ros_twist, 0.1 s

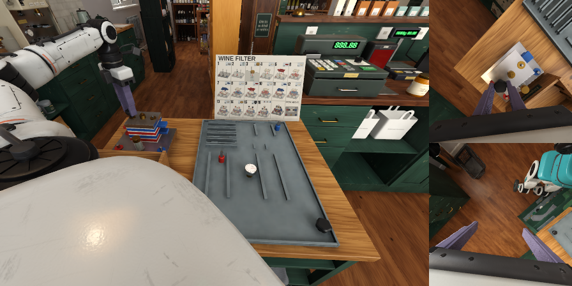R 360 -421 419, 0 0 -100, 0 100 0, 128. L 206 740 149, 0 0 -100, 27 -96 0, 35. Base. Head 54 41. Camera 119 68 506, 44 61 -66, 81 -59 0

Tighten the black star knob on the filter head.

right_twist: {linear: {x: 0.000, y: 0.000, z: 0.000}, angular: {x: 0.00, y: 0.00, z: 0.00}}
right_gripper: {position: 0.128}
left_twist: {linear: {x: -0.006, y: -0.007, z: 0.000}, angular: {x: 0.00, y: 0.01, z: -2.03}}
left_gripper: {position: 0.025}
cmd_vel: {linear: {x: 0.000, y: 0.000}, angular: {z: 0.00}}
head: {pan: 0.00, tilt: 0.00}
